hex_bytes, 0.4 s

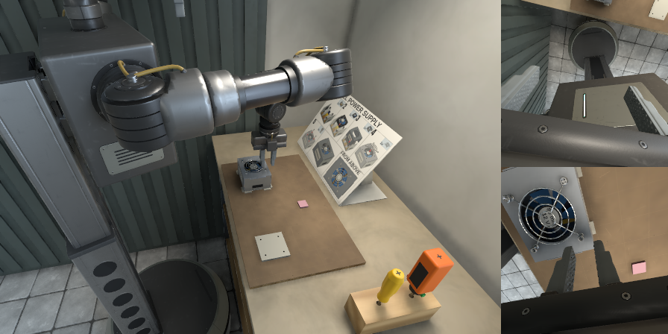R 63 583 768, 0 100 0, 98 0 19, 25. L -176 110 786, 0 100 0, 20 0 -98, 110. Base. Camera 703, 0 62 79, 100 -1 0

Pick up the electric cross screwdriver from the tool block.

47B9A967081B7BCA91B35800800800800800800000800800800
